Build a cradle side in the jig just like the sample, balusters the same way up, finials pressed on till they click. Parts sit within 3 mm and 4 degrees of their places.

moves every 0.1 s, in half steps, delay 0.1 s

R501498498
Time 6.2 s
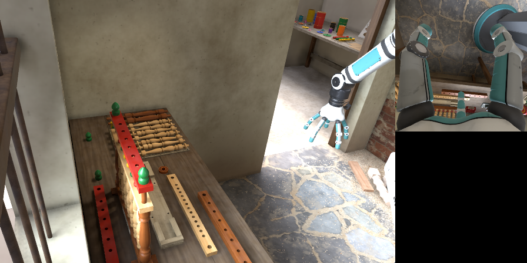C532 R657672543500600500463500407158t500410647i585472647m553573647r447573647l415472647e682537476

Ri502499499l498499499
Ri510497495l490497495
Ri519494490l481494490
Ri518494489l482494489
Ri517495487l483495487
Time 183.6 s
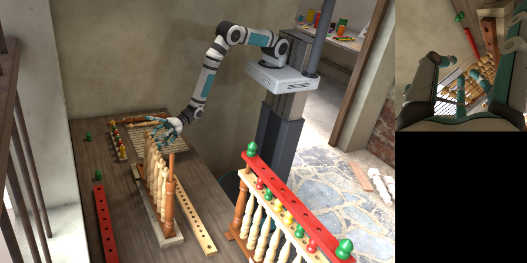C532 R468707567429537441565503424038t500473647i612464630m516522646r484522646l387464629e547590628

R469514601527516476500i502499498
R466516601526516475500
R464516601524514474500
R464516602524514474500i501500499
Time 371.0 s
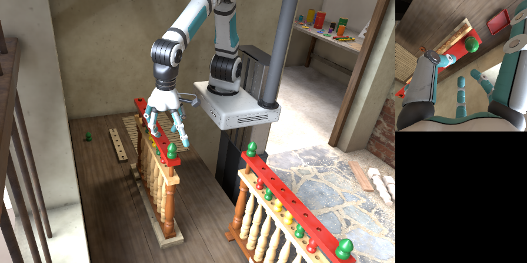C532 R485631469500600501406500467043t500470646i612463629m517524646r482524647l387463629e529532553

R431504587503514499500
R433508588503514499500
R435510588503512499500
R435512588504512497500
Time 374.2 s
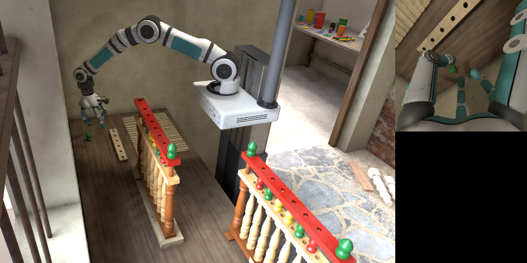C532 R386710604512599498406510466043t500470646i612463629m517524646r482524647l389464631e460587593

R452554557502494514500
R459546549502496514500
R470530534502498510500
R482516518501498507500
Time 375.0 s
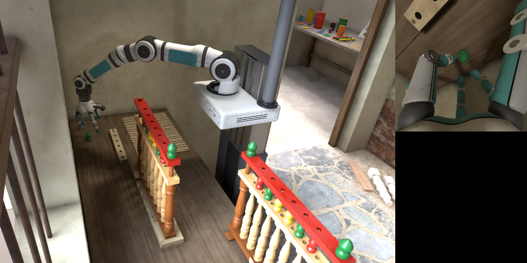C532 R373725620500600500408500461043t500470646i612463629m517524646r482524647l389464631e457608600

hold
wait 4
R504496497
R504496495
hold
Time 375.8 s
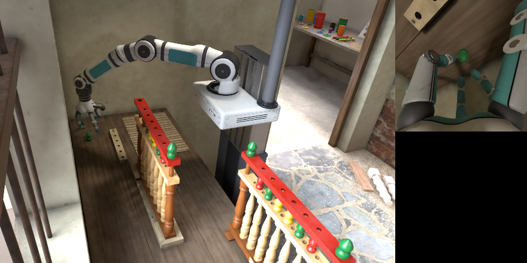C532 R373725620500600500408500461043t500470646i612463629m517524646r482524647l389464631e457608600

hold
hold
R501506498
R501516498
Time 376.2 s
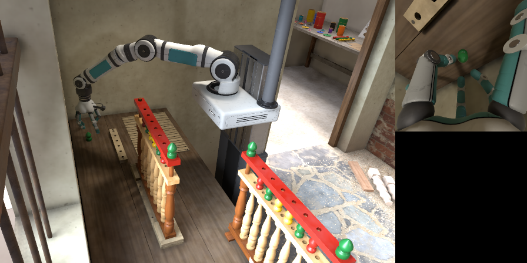C532 R373725619500600500408500461043t500470646i612463629m517524646r482524647l389464631e457607600

R500530496
R497540492502502501500
R499548493
R500546496
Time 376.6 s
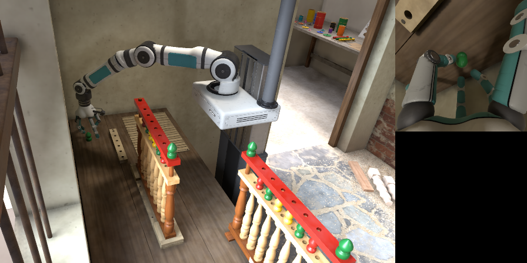C532 R372732618500600500408500462043t500470646i612463629m517524646r482524647l389464631e457614599

R501542498
R503536499
R503524499
R503514499
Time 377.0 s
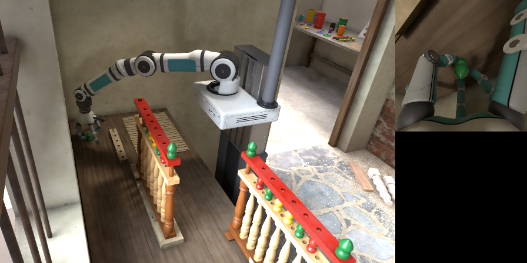C532 R372742618500600500407500462043t500470646i612463629m517524646r482524647l389464631e457625599

hold
hold
Rt500501500r501499500
R503498499t500505500m498497500r503496500
Rt500508500m496494500r505493500
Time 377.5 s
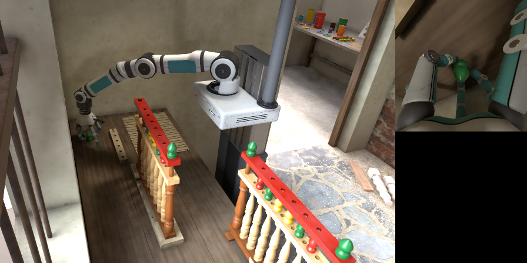C532 R372743618500600500407500462043t500470646i612463629m517524646r483524647l389464631e457627599

Rt500510500m494491500r506491500
Rt500511500m493491500r507491500
Rt500505500m496494500r503495500
Rt500501500m499500500r501498499
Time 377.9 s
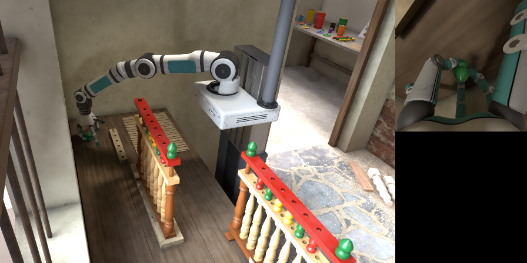C532 R372743618500600500407500462024t500481647i612463629m512516647r488516647l389464631e457628599

Rt500513492i498501502m493491494r507490493l501500500
Rt500524484i494502505m488483487r513482486l503501503
Rt500528480m485480484r516479483l505502505
Rt500528479i494502505m485478482r516477481l506502504
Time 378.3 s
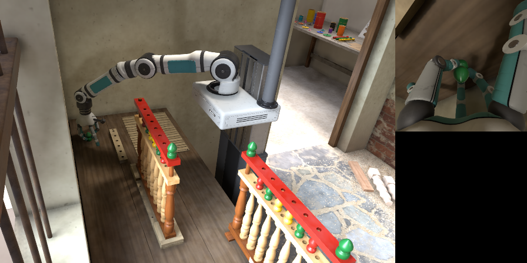C532 R372743618500600500407500462020t500482646i610464631m511515646r489515647l392465633e457628599

Rt500529478i494502505m484477481r517476480l506502504
Rt500529478i494502505l506502504
Ri494502504r517475479l506502504
Ri494502504l507502504
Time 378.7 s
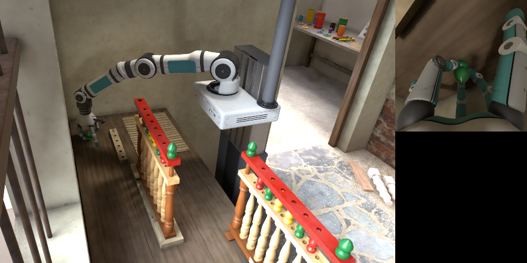C532 R372743618500600500407500462020t500483645i603467637m511515646r490515646l399467638e457628599

R503496499i494502504m483477480l507502504
R503488499i494502504l506502503
R503478499l506502503
R504462497500498500500
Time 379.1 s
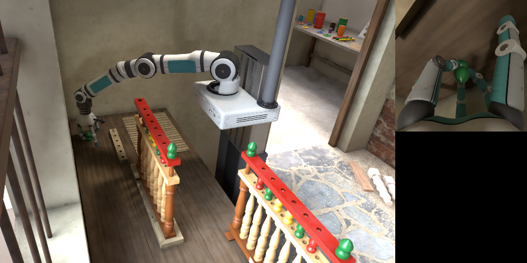C532 R372742618500600500407500462019t500483645i596469642m510515646r489515646l407470643e457627599

R507444495
R519426483497498496500
R535414468497500492500
R544408459498500490500
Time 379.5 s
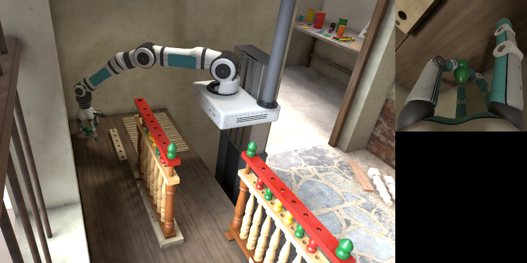C532 R373732616501600500408501461019t500483645i593470644m510515646r489515646l410471645e456613598

R549406455498500490500
R550408453500498491500
R548408452499498493500
R548408452501500494500
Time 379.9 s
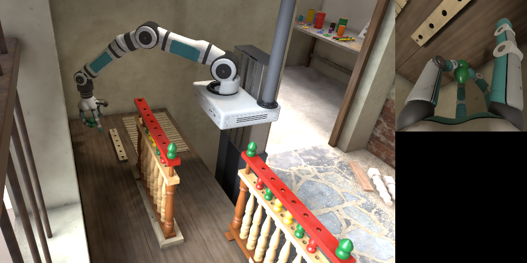C532 R383712607507600499408506461019t500483645i593470644m510515646r489515646l410471645e460589594

R548408452
R549410450
R550410451
R551410449
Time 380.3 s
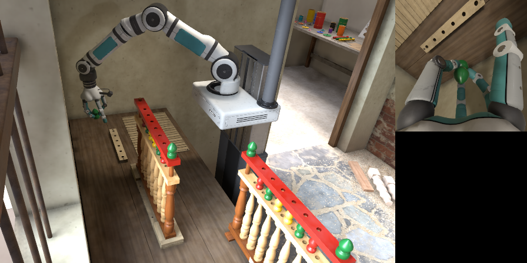C532 R393693597509600500408508461019t500483645i593470644m510515646r489515646l410471645e468569588

R551412449
R553414450502500501500
R556416449501500503500
R557418447501502503500t500529479i501500499m484476481
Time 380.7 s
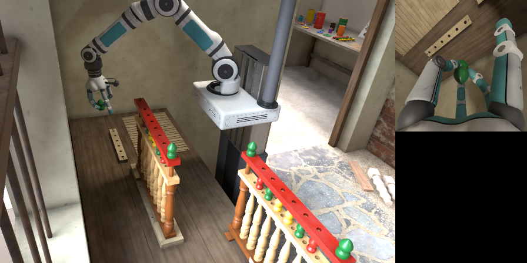C532 R403674586508600500408508461019t500483645i593470644m510515646r489515646l410471645e481552582

R559420447501502503500
R561422447500500504500i500500499m484476480
R565426449499500506500i498501501
R569430449499500506500i496501502
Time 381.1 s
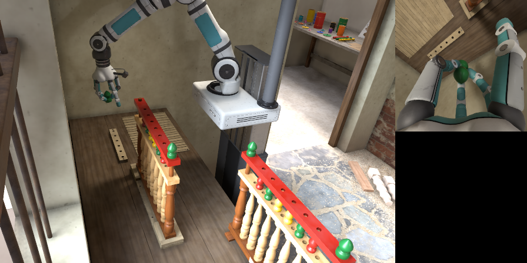C532 R416657574505600501408505461019t500483645i593470643m510515646r489515646l411471645e498539577

R574432449499500506500
R578438449499500506500
R585446453500500504500
R592456458498500504500
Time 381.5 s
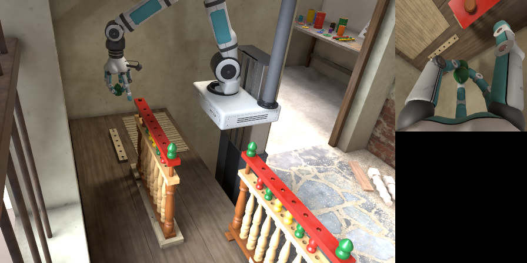C532 R431643562499600501408499461019t500483645i590471645m510515646r489515646l411471645e520530576

R593468465
R580490477
R557510488500500500500
R529520496
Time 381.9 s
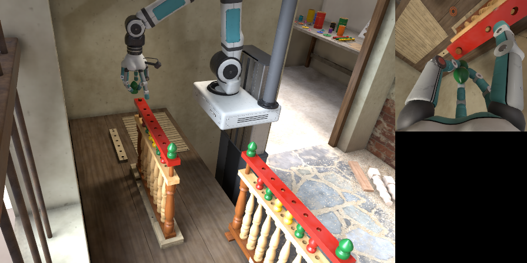C532 R450637554496600501408497461019t500483645i590471645m510515646r489515646l411471645e539527578

R509520500
R499514502
hold
R500500504498500499500
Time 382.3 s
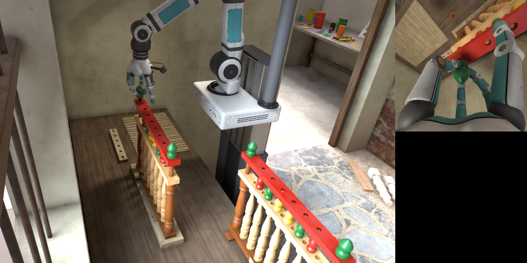C532 R454641553496600501408497461019t500483645i590471645m510515646r489515646l411471645e540527579

R501498503
hold
hold
hold
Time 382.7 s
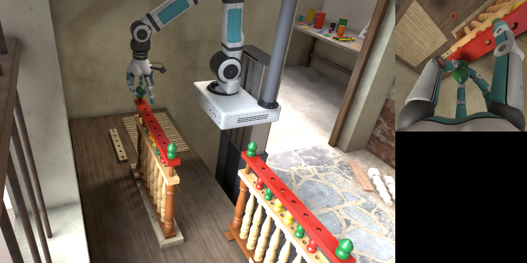C532 R454641553497600500408497461019t500483645i590471645m510515646r489515646l411471645e540527579

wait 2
R499500506
hold
Rt500528480r518474478
hold
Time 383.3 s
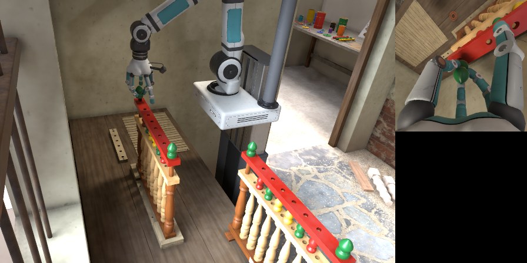C532 R453641554497600500408497461019t500483645i590471645m511515646r489515646l411471645e540527579

hold
R502500505
R500504509
R500506509
R501510507
R502510505
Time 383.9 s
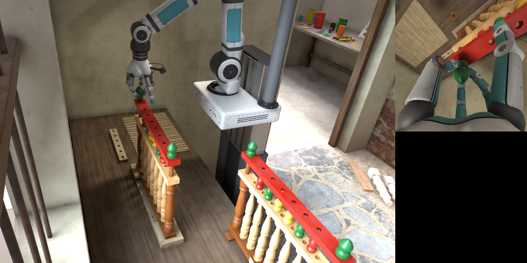C532 R453642555497600500408497461019t500483645i590471645m511515646r489515646l411471645e539527579

R501510503
R501508503
R501508503
hold
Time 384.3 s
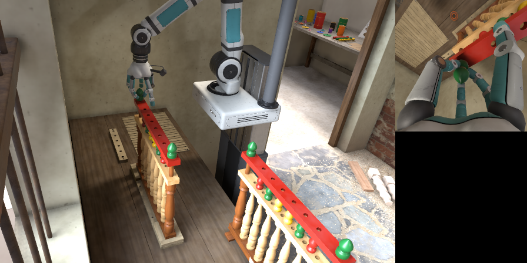C532 R453644555497600500408497461019t500483645i590471645m511515646r490515646l411471645e538527578

R499502502
hold
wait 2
R501500503
R501504503
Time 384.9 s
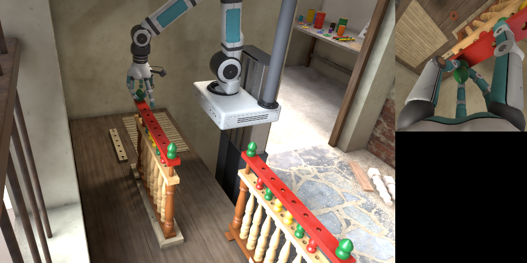C532 R453645555497600500408497461019t500483645i590471645m511515646r490515646l411471645e538527578

R501506503
R501510503
R501514503
R501520503
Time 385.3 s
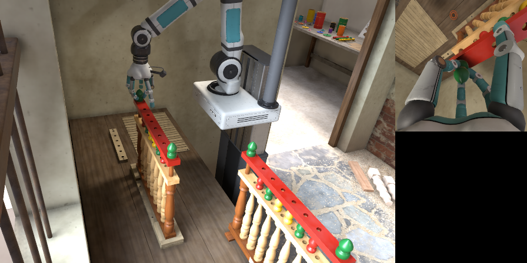C532 R453645555496600500408496461018t500483645i590471645m510514645r490514646l411471645e538527578

R503524504t500529477m484478481r517476480
R503526504
R503528504
hold
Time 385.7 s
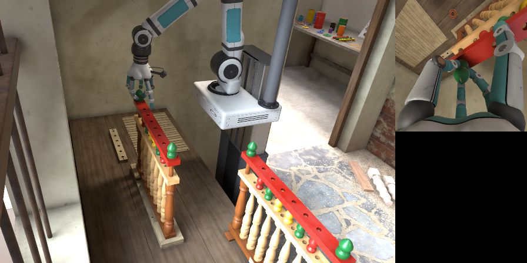C532 R453646555494600500408495461018t500483645i590471645m510514645r490514646l411471645e538527578

hold
R503528504
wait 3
R505524504
R505518504
R503512504
R501504503
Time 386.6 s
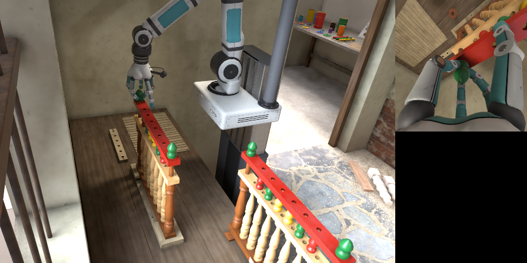C532 R453646555494600500408495461018t500484644i590471645m510514645r490514646l411471645e538527578

R503496504
R504492502
R502488501
R501486503
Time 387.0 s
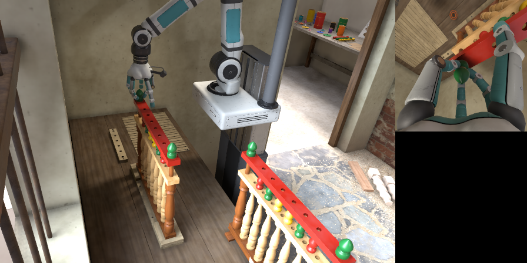C532 R453645555496600500408496461018t500483644i590471645m510514645r490514646l411471645e538527578

R501488503
hold
hold
hold
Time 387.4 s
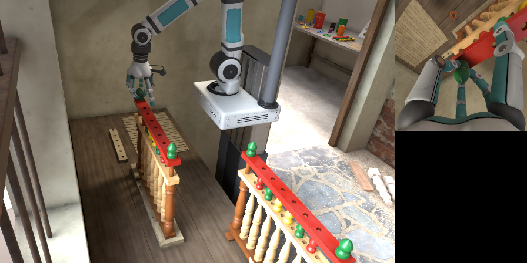C532 R453644555496600500408496461018t500483645i590471645m510514645r490514646l411471645e539527578

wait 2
R501498503
R503500504
R503502504502500496500
R503504504
R501504503
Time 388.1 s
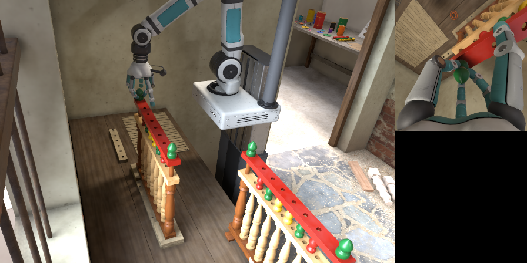C532 R453644555496600501408497461018t500483645i590471645m510514645r490514646l411471645e538527578

R503502504t500523485m488482487r513481486
Rt500508496m496494496r505493496
Rt500499500m500501500r500501500
Rr500501500
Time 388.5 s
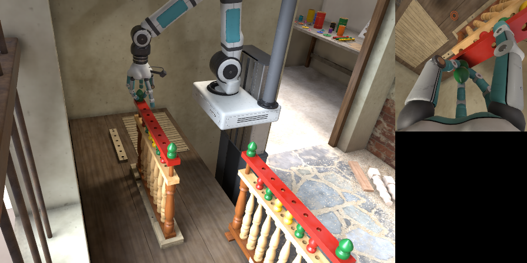C532 R454645555497600501408497461020t500482645i590471645m511515646r490514646l411471645e538527578

Rt500500499m500500499
Rm500500499r500500499
Rt500499499m501501499r499502499
Rt500493500i508498496m504505500r495507500l492497496
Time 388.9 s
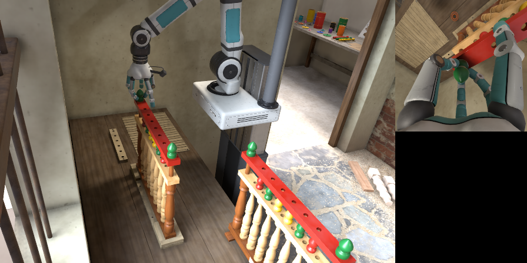C532 R454645555497600501408498461025t500480645i590471645m512517646r489517646l411471645e537527578

Rt500489500i513496492m506508500r493508500l487496492
Rt500492501i516495489m505506501r495506501l487496492
Ri512496491l487496491
Ri510497492m501501501l490497493
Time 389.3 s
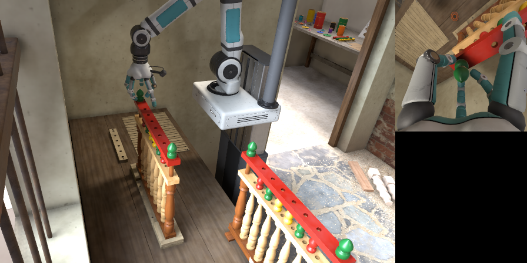C532 R454645555497600501408498461043t500470646i603467637m517524646r483524646l398467638e537527578

Rl492497493
Ri505498496
Rl498499498
Rl498499498
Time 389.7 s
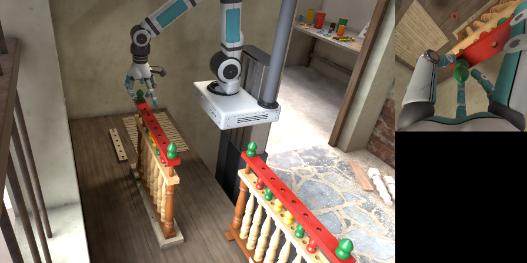C532 R454645555497600501408498461044t500470646i613463629m518524647r483524647l391464633e537527578

hold
R501498503l497499497
R501490503
R499480502
R499462502l497499497
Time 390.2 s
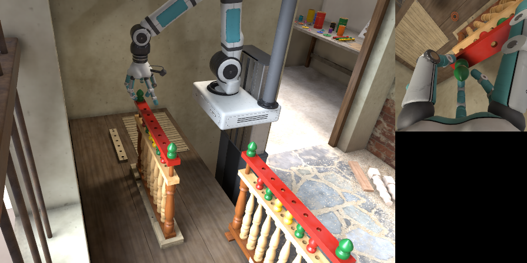C532 R454644555497600501408498461044t500470646i613463629m518524647r483524647l390464631e538527578

R503448499t500498501m501502500r498502500
R510444489499496502500t500494501m503505500r496505500
R516448472499492502500t500492500m505507500r495507500
R531460446499488502500
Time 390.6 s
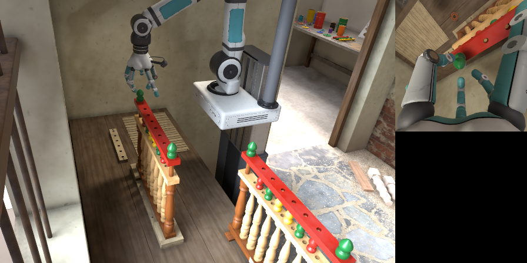C532 R455633553496600501409497460051t500466647i613463629m520527647r480527647l389464631e544527580

R543470425496486503500
R552478416496484503500
R555482414497482501500
R560486413497484501500
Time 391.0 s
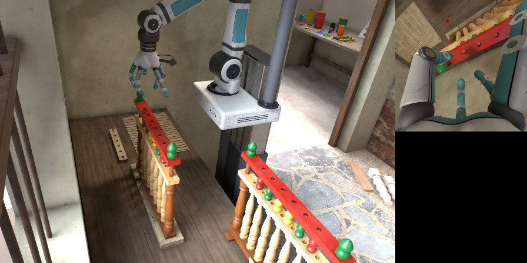C532 R464627537494600499414495450061t500461646i613463629m523531647r477531647l389464631e550527583

R562486414496484500500
R564488418496486498500
R568490420497488496500
R570492420497488496500
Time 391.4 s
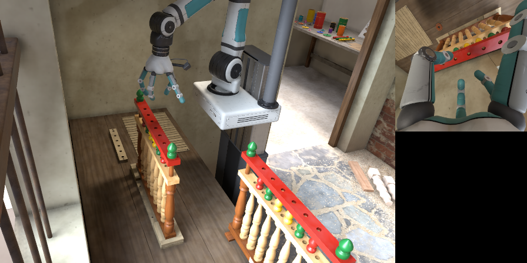C532 R477624518494600498420494441061t500461646i613463629m523531647r477532647l389464631e550528586

R572494421497488496500
R574496425500490496500
R576496426500492496500
R576496426500494496500
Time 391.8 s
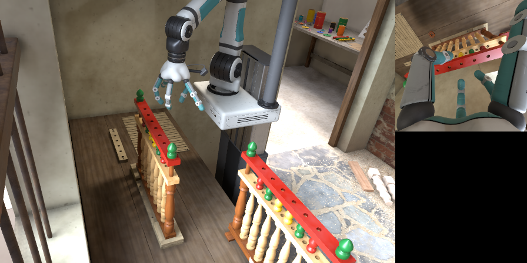C532 R493623500496600497424495435061t500461646i613463629m523531647r477532647l389464631e546527585

R577500428502496496500
R577502428503498495500
R579502429503498495500
R579504429502500496500
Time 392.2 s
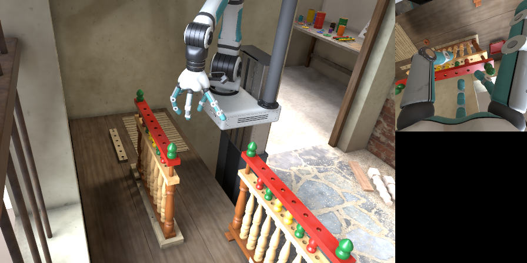C532 R509623484499600499426499433061t500461646i613463629m523531647r477532647l389464631e542527577

R579506429504504497500
R579508429504506497500
R579510429503506499500
R577512428501508498500
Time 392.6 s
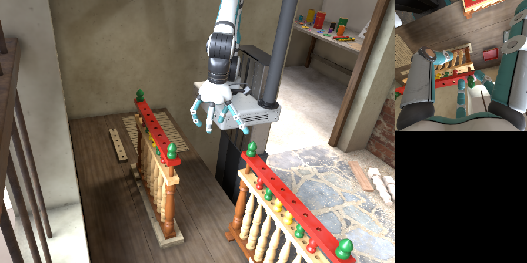C532 R527625468500600503424502435061t500461646i613463629m523531647r477532647l389464631e540528564

R577512428501510498500
R574514429501512498500
R574518429500512500500
R575520428500512500500
